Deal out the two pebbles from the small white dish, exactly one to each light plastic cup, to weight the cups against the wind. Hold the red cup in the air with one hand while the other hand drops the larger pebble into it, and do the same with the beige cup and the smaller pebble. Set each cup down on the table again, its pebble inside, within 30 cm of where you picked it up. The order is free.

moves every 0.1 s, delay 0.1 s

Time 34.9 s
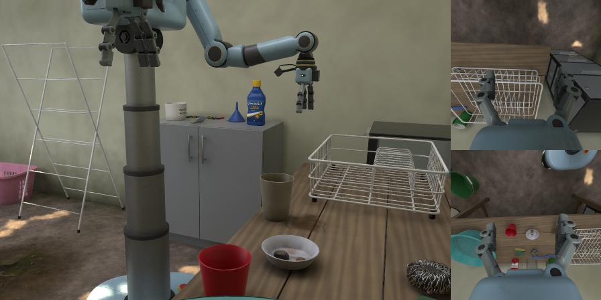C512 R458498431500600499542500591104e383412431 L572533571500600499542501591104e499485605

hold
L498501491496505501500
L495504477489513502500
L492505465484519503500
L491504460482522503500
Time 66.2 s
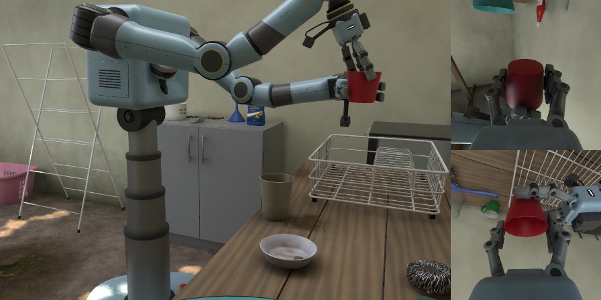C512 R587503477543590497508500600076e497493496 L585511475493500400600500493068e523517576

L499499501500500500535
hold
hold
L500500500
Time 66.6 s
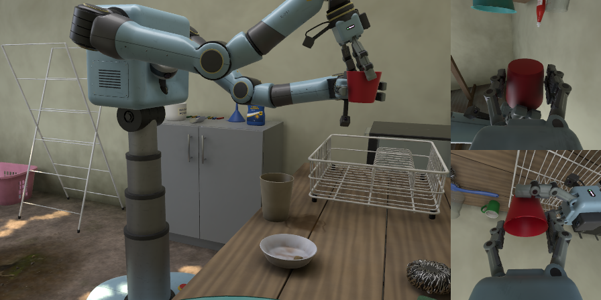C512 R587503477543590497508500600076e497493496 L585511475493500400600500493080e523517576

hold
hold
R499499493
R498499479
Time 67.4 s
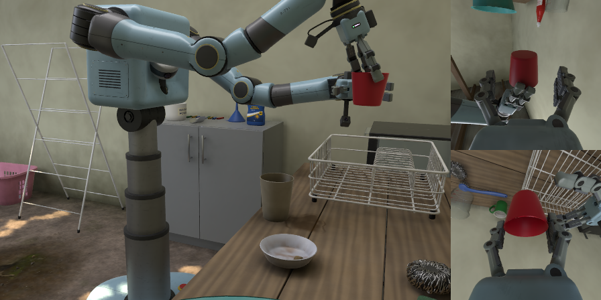C512 R585504461542591497508500600076e495491487 L586511475493500400600500493104e523517576

R477509453
R472512456
R468515460500501500500
R466517463
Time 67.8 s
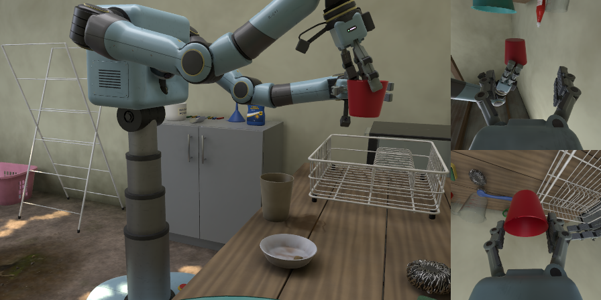C512 R576508444543590497508499600076e489495475 L586511475493500400600500493104e523517576

R465518464
R465518464
R465517463
R464517463
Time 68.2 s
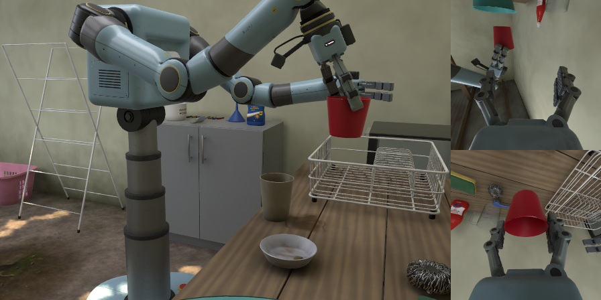C512 R560516426543590497509499600076e479505464 L586511475493500400600500493104e523517576

R464517464500501501500
R465517464
R465517464
R465517464
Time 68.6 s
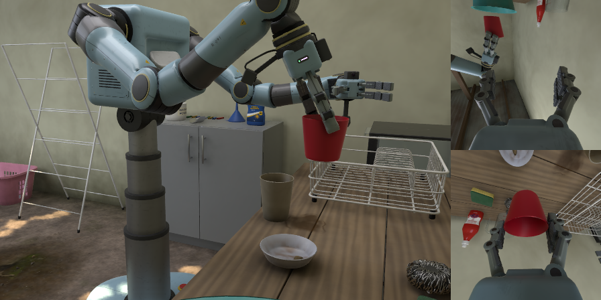C512 R547523412542591497509499600076e467511454 L585511475493500400600500493104e523517576

R465517463
R465517463
R465517464499501500500
R465517464
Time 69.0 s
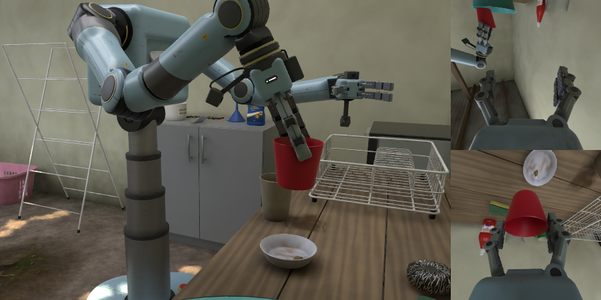C512 R531531394542591497510499600076e453512445 L586511475493500400600500493104e523517576

R465517464
R465517464
R465518464
R465520464500501500500
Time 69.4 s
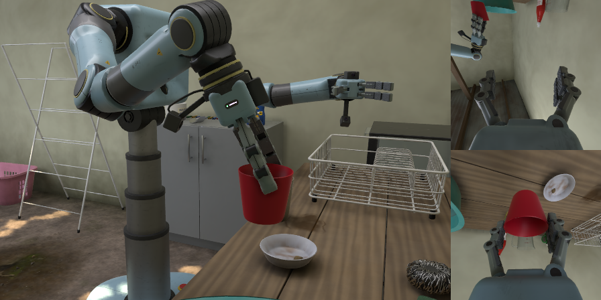C512 R516539379542591496510500599076e442511439 L585511475493500400600500493104e523517576

R468525467
R473532472
R480538479
R487539487
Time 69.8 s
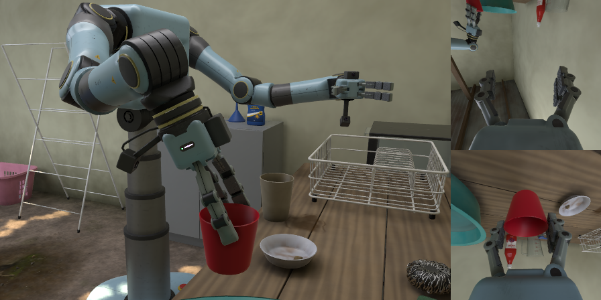C512 R504549367543590497510499599076e437507435 L585511475493500400600500493104e523517576

R494535494
R498529498499501501500
R501521500
R501516501
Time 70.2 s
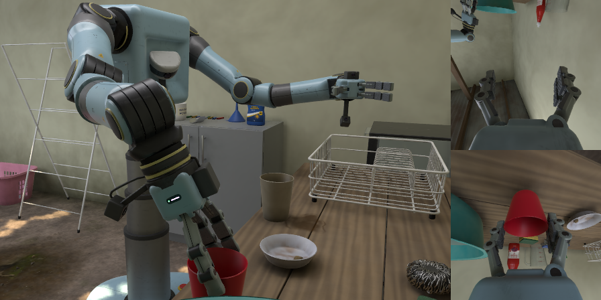C512 R500565363542591496511499599076e439506436 L585511475493500400600500493104e523517576

R500512500
R500511500
R500508500
hold
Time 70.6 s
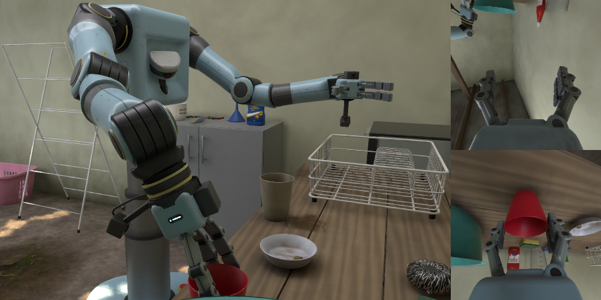C512 R501571363542591496511500599076e442505436 L585511475493500400600500493104e523517576

hold
hold
R500500501500500500527
hold
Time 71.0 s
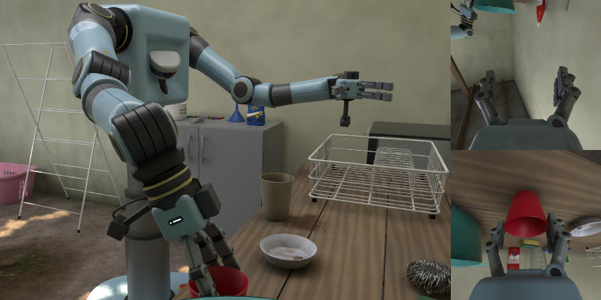C512 R501571363542591495511500599076e443505436 L585511475493500400600500493104e523517576

hold
hold
hold
hold
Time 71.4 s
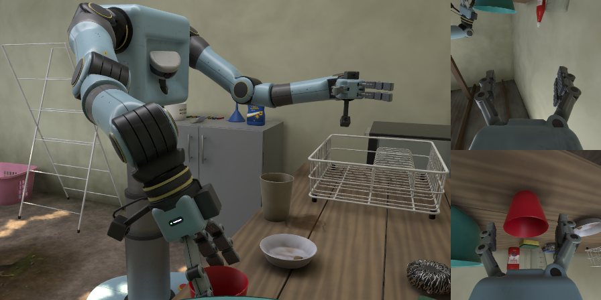C512 R501571363542591495511500599103e442505436 L585511475493500400600500493104e523517576

R500497500
R500491500
R499484501
R499479502500500499500
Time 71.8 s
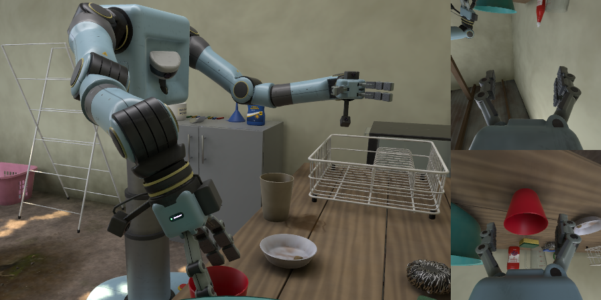C512 R501569363542591495511500599104e442506436 L586511475493500400600500493104e523517576

R501475509
R504471521500499499500
R507474535500499498500
R509482546500499497500
